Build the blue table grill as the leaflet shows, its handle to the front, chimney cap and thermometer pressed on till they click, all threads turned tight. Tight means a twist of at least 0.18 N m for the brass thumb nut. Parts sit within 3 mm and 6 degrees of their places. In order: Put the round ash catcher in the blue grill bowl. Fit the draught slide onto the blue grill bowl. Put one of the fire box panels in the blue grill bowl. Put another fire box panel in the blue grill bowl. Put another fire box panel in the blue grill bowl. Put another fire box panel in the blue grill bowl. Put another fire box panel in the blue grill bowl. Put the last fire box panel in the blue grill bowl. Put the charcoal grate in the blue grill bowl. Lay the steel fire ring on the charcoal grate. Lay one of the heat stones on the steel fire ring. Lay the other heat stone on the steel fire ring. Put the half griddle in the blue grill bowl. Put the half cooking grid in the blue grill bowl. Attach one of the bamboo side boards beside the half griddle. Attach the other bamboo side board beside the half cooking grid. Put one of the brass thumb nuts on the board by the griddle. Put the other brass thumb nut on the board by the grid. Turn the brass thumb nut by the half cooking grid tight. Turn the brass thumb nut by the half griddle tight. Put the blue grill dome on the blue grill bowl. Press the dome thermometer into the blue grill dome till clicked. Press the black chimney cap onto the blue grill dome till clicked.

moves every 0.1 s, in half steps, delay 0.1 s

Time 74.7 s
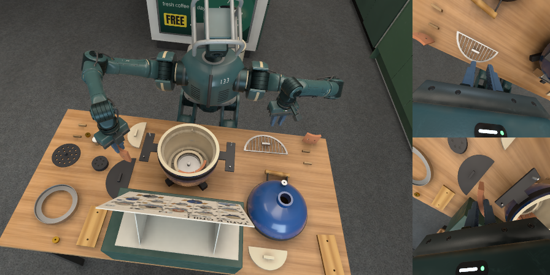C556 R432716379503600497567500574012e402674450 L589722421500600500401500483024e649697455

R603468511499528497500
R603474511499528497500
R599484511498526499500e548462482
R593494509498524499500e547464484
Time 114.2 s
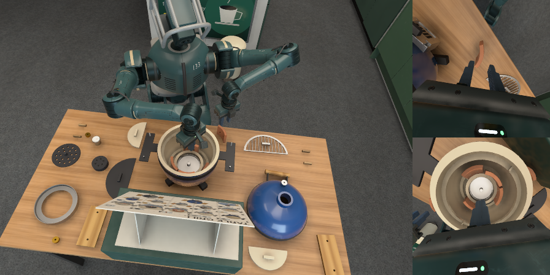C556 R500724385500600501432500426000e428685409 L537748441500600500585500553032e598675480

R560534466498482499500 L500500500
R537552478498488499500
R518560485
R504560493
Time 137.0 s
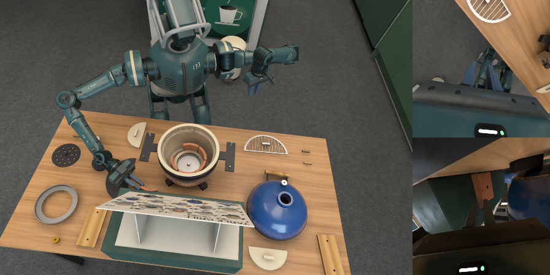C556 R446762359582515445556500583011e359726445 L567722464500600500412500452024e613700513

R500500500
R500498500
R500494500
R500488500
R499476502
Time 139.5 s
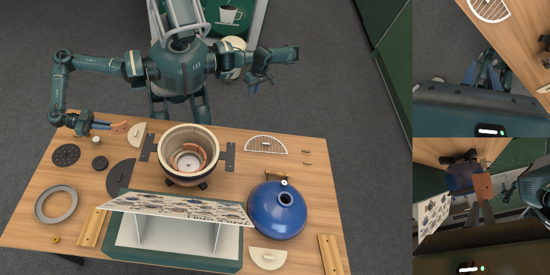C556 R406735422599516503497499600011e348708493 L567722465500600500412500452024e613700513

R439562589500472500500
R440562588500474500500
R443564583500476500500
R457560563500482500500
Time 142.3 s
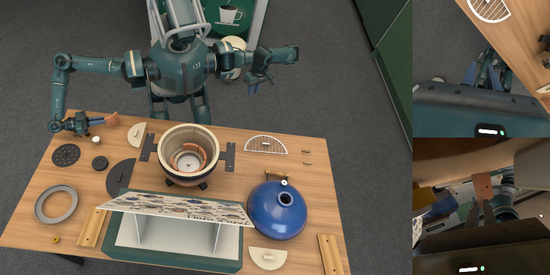C556 R387764450595511531469500595011e348710490 L567722465500600500413500452024e613701513

hold
hold
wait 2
R502500501500500500515
hold
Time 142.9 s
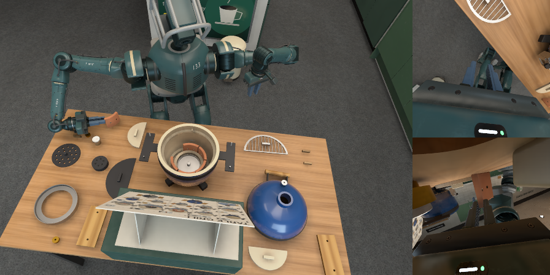C556 R387764450594512530470500595011e348710490 L567722464500600500413500452024e613701513

hold
hold
hold
hold
R500492500
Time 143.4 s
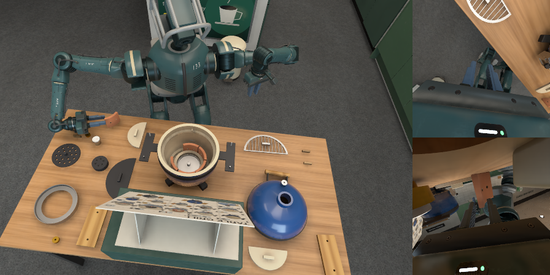C556 R387764450595512530470500595026e348710490 L567722464500600500412500452024e613701513

R500484500
R500470500
R501458498501498503500
R512454496498494508500
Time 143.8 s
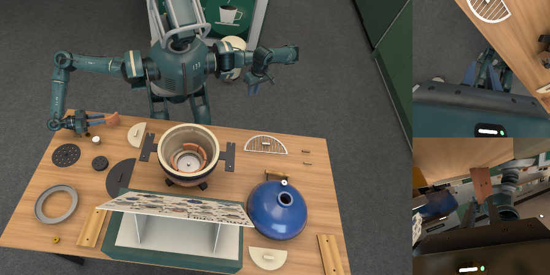C556 R388760450594512530469500595026e348709492 L567722464500600500412500452024e613701513

R527454490493486515500
R546458481489474526500
R562462474483466536500
R571466468475462541500
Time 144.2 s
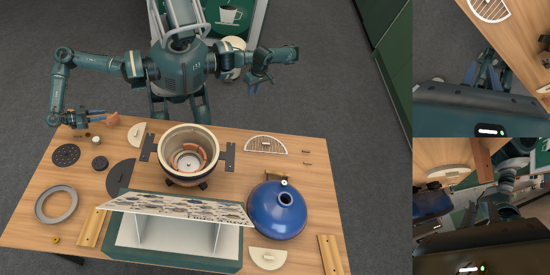C556 R393750447588525540458500591026e348707494 L567722465500600500413500452024e613701513

R576466464471458541500
R574466463467456539500
R573466460464458537500
R574464456462458533500
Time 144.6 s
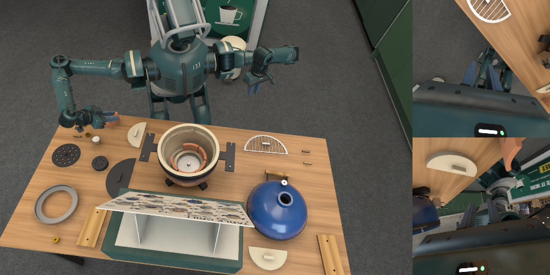C556 R410742439559560555431500573026e348708478 L567722464500600500412500452024e613701513

R575464454459458529500
R569464455457458525500
R561462457454456521500e560476382
R532462470454458519500
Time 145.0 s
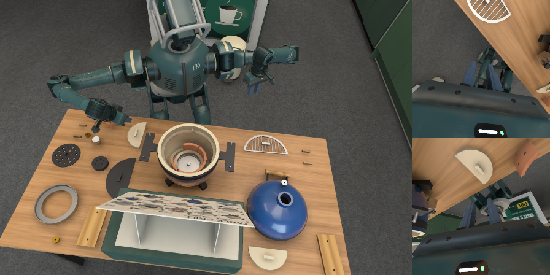C556 R427733428520588542409501542026e359707441 L567722464500600500412500452024e613700513

R498462487454460514500
R468464502457462509500
R450468509461466507500e472480546
R452476513470474503500e469480559
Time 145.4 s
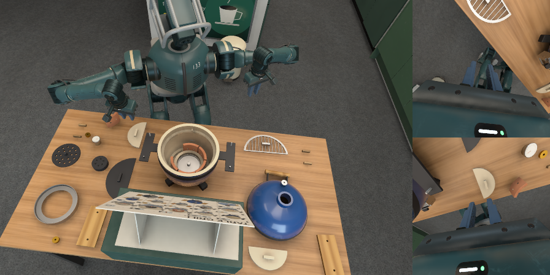C556 R427726425503599517401500516026e361703439 L567722464500600500412500452024e613700513

R465484512480484502500e476490548
R484494504492492502500
R495498501
hold
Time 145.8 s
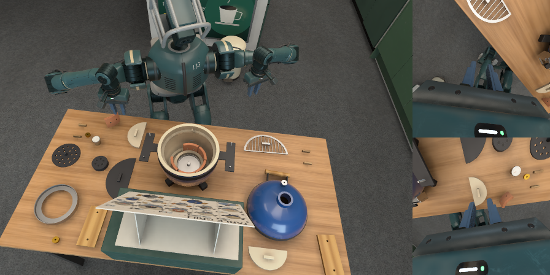C556 R419722427500600500400500502026e356701448 L567722465500600500412500452024e613700513

R500500500
hold
B500503495
B500509484
B500517472
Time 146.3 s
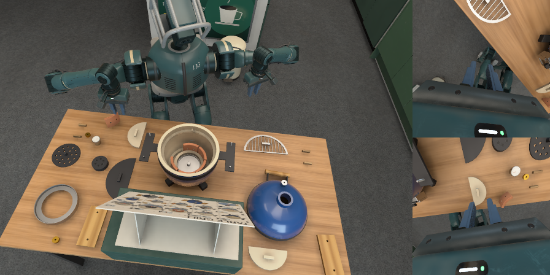C556 R419722428500600500400500502026e356701449 L567722464500600500412500452024e613700512

B501524461
B501528453
B501530448
B501532446
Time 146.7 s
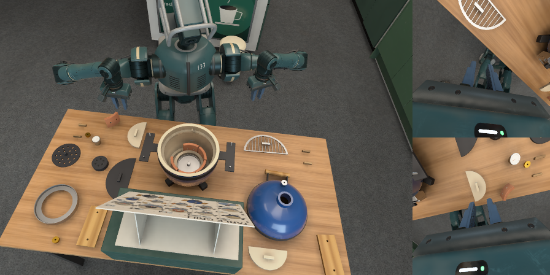C556 R420722437500600501401500513026e359701465 L571722456500600500407500462024e622700499

B501531448
B501527453
B501523460
B501517471
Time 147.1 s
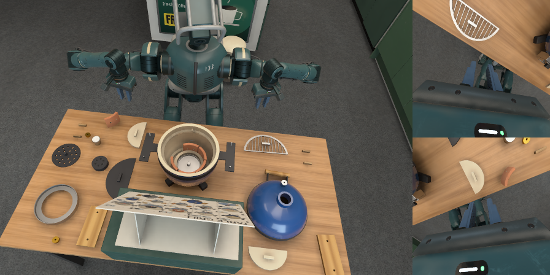C556 R423722451500600500405500530026e369701490 L575722443500600500402500479024e634700475

B500509484
hold
hold
hold
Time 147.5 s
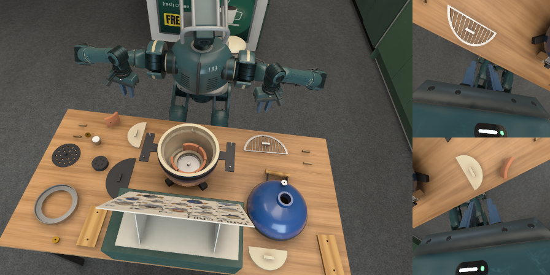C556 R424722454500600500406500535026e371701494 L576722440500600500401500483024e635700471

hold
hold
R497502501500510500506
R494506499500520500500
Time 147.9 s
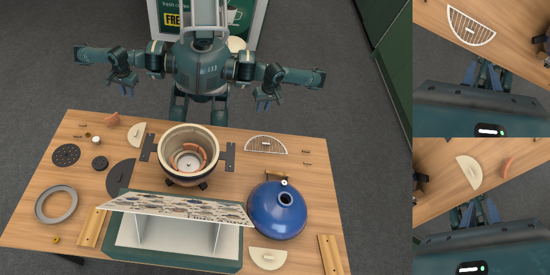C556 R424722454500600501406500535026e371701494 L576722440500600500401500483024e635700471

R488510500500538500500
R484514500500554500500
R481516500500562500500
R481518500498568499500
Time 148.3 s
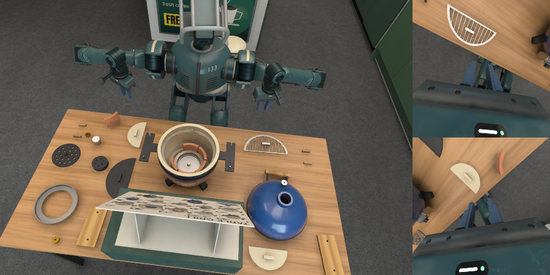C556 R420725454500600501427499568032e370703498 L576722440500600500401500483024e635700471

R481518500498572499500
R479518499501572498500
R479518499501572498500
R479518499498570499500
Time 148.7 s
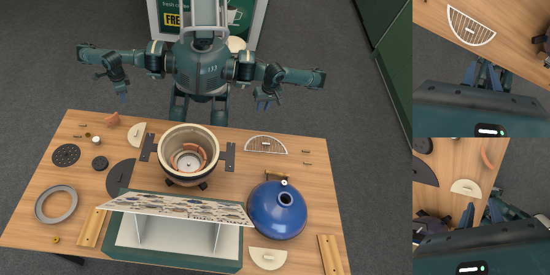C556 R416728454501600501467499594032e370706502 L576722440500600500401500483024e635700471

R479518499498570499500
R479518499500570500500
R479518499500572500500
R481516500500572500500
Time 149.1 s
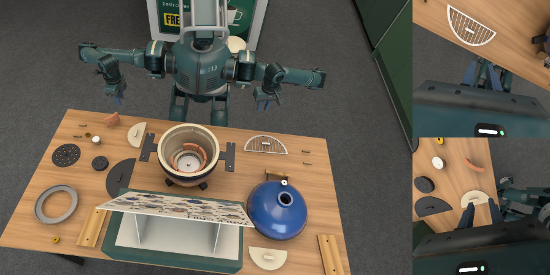C556 R412733453501600500520500598032e370708507 L576722440500600500401500483024e635700471

R481518500500572500500
R479518499500570500500
R479518499500570500500e500510519
R479518499498570499500e501514517 Le499500497
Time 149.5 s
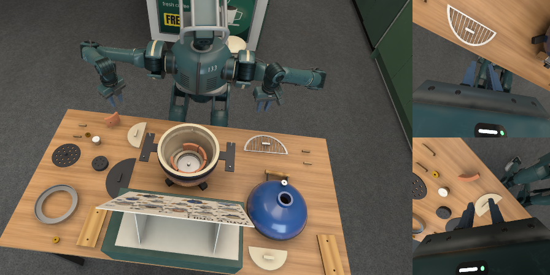C556 R407736453500600500568500573032e370710512 L576722440500600500401500483024e635700471

R479518499498570499500
R479516499498572499500
R479518499500572500500
R479518499500570500500
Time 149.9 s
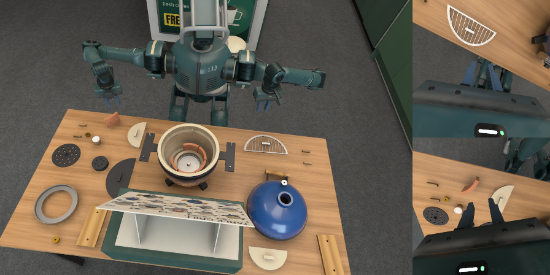C556 R402741453500600499598500520032e371712517 L576722440500600500401500483024e635700471

R481518500501570498500
R479518499501572498500
R479518499500570500500
R479516499500570500500e503508514
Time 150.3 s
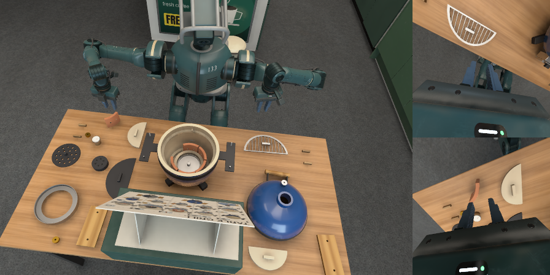C556 R398745453500600500596500473032e371712519 L576722440500600500401500483024e635700471

R481516500500566500500e503510511
R484514500500560500500
R488510500500544500500
R493506500500526500500
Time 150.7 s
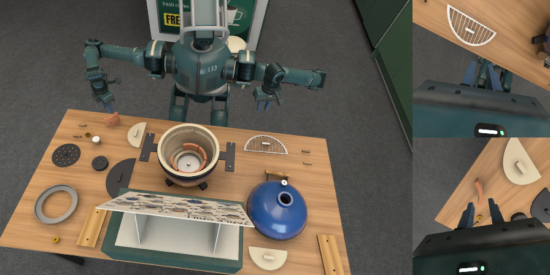C556 R394748453500600500573500432032e372714522 L576722440500600500401500483024e635700471

R496504500500514500500
hold
R500500500
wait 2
R502510501500498500500
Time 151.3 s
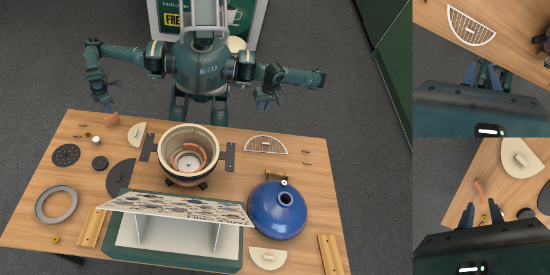C556 R394749453500600500566500425032e372713523 L576722440500600500401500483024e635700471

R503522502500496500500
R505536503498496499500
R506546501498496499500
R504548500
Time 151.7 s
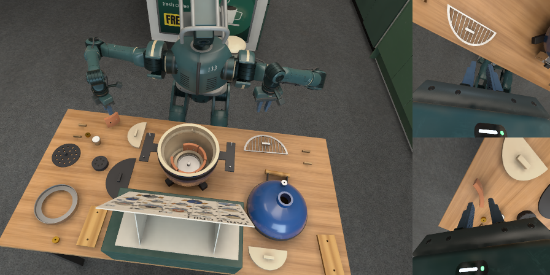C556 R394753454500600500568500427032e373714524 L576722440500600500401500483024e635700471

R502544501500498500500
R500532500
R500518500
R500508500
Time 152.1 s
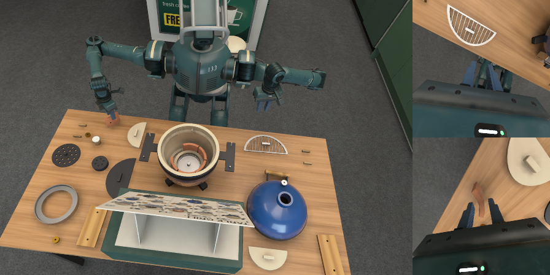C556 R395763454500600500569500428032e373713526 L576722440500600500401500483024e635700471

hold
hold
R500500500500500500468
hold
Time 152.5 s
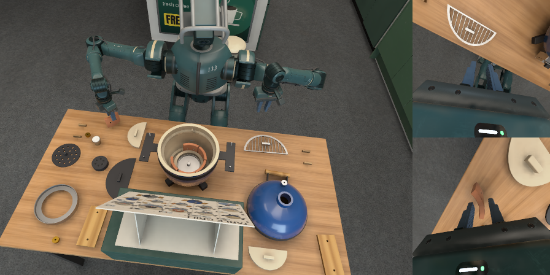C556 R395764454500600500569500428031e373713526 L576722440500600500401500483024e635700471

hold
hold
hold
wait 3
R500494500
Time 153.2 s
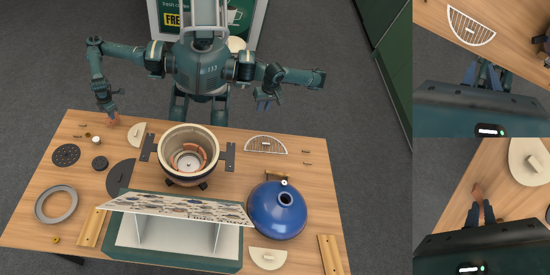C556 R395764454500600500569499428012e373713526 L576722440500600500401500483024e635700471

R500488500
R501478498
R505470496500496500500
R515460490499482502500
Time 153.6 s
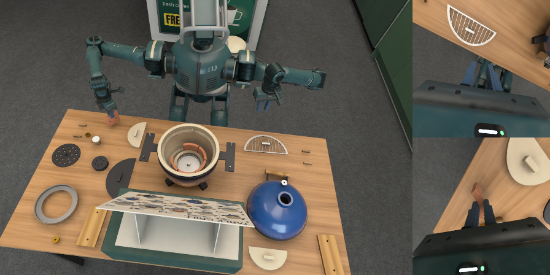C556 R395760454500600500569499428012e373713526 L576722440500600500401500483024e635700471

R526454483499468502500
R543452475500452500500
R552452468500440500500
R557452464499434502500
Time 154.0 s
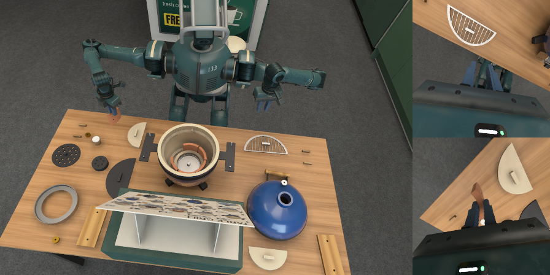C556 R404749448500600499590500457012e370711514 L576722440500600500401500483024e635700471

R560452462499432502500
R562452463500430500500
R563450461500430500500e508464414
R561452460500432500500e513460417
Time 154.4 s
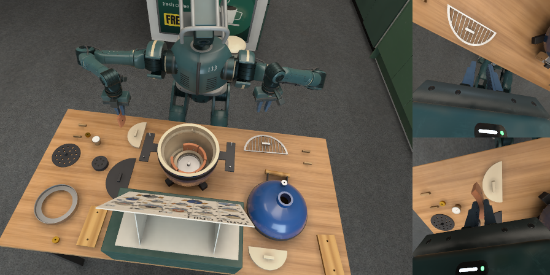C556 R416740441500600499600500503012e370707499 L576722440500600500401500483024e635700471

R560452462497430501500e518466420
R560452462498430499500e524468421
R560452462500430500500
R560450462500430500500
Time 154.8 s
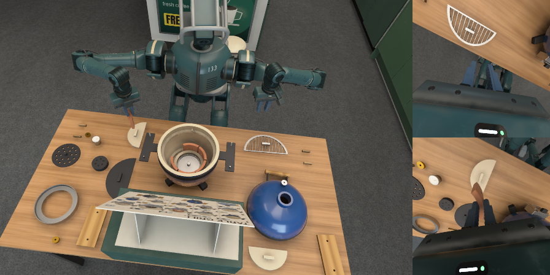C556 R431727431501600499581500559012e376697477 L576722440500600500401500483024e635701471

R560452462498432499500
R559454463498432499500e541462440
R561456464498432499500e544444454
R558458465498434499500e545446460
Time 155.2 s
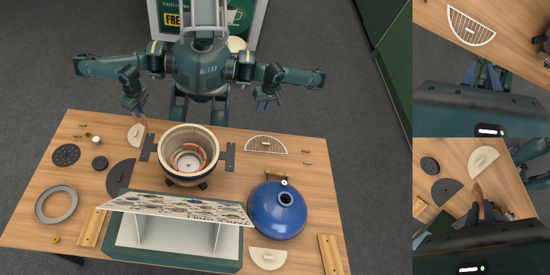C556 R444717422503600499540500592012e385688463 L576722440500600500401500483024e635700471

R557462464498434499500e548456459
R558468462501432498500e553462459
R559472463500432500500e555462463
R559478463498432499500e557468464
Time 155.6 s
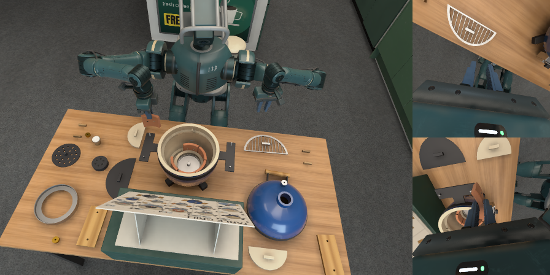C556 R457710414503600501489499599012e397678454 L576722440500600500401500483024e635701471

R558486465498432499500e555478463
R557492464501432498500e557478467
R557500464501434498500e557486467
R552514468500440500500
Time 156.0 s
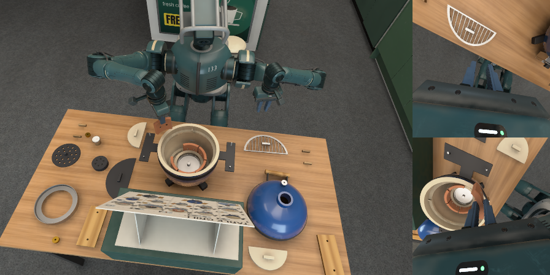C556 R469708407504600503447499585012e406674448 L576722440500600500401500483024e635700471

R545534471500446500500
R531556479498462499500
R520574486499476497500
R511578493501486498500
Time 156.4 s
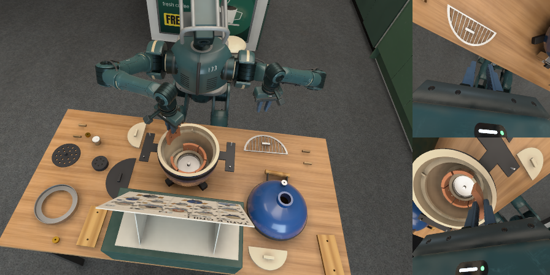C556 R477717402503600504421500561012e415678441 L576722440500600500401500483024e635700471

R504570498
R500546500
R497526501e496504500
R500510500
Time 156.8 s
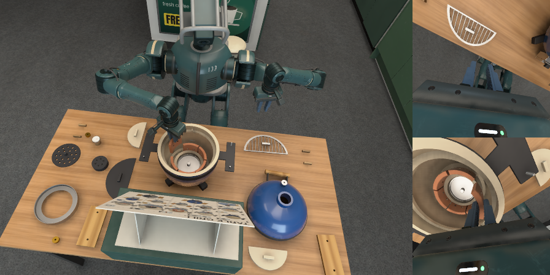C556 R478731401503600505418500558012e413685438 L576722440500600500401500483024e635700471

hold
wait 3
R500500500
R500504500
R497510501502500501500
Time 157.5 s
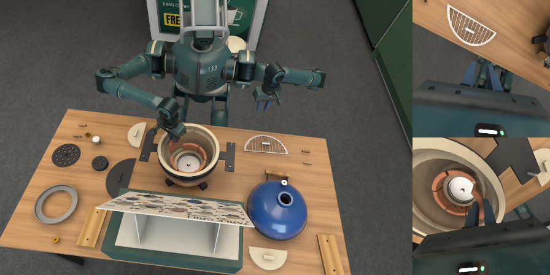C556 R478732401503600505418500558012e413685438 L576722440500600500401500483024e635700471

R497514501503500502500
R500522500
R502532501
R500538500
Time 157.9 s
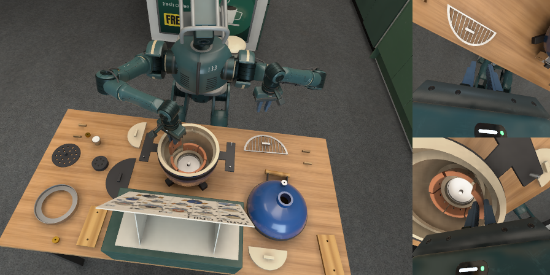C556 R478736401502600506418498558012e413687437 L576722440500600500401500483024e635700471

R500538500
R502530501
R502518501
R500508500
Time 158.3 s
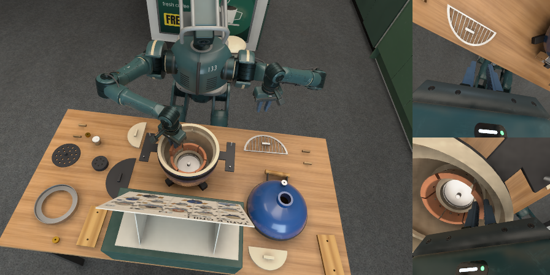C556 R478743401502600506418498558012e413691436 L576722440500600500401500483024e635700471

hold
R500500500
hold
hold
R500502500
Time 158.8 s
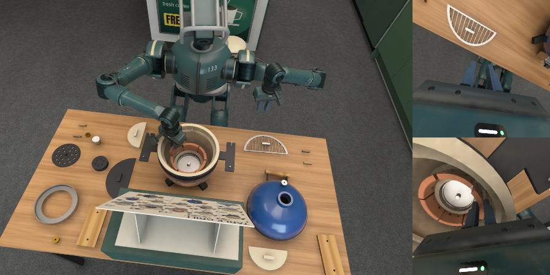C556 R478744401502600506418498558012e413691436 L576722440500600500401500483024e635700471

R501506498
R501506498
R501506498
R501508498
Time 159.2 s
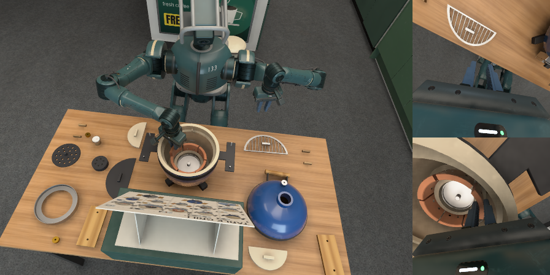C556 R478745401502600506418498558012e413691436 L576722440500600500401500483024e635700471

R501510498
R500510500
R500508500
R503508499
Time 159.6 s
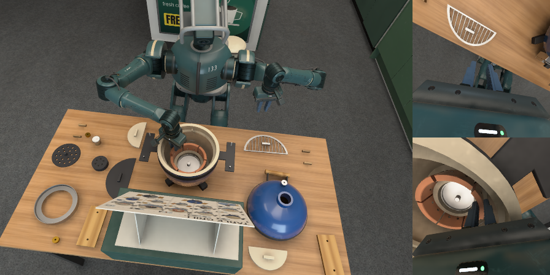C556 R479748401502600506418498558012e413692436 L576722440500600500401500483024e635700471

R504508498
R504508498
R501506498
R498504499
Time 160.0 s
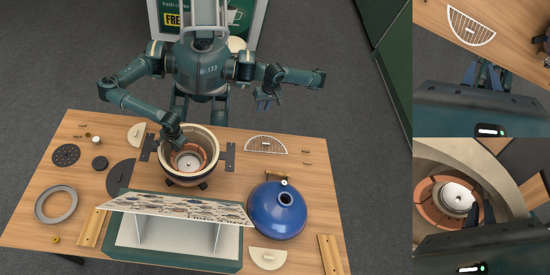C556 R479750400502600506418498558012e413694435 L576722440500600500401500483024e635700471

hold
R498502499
R499502497
R500502500499500502500
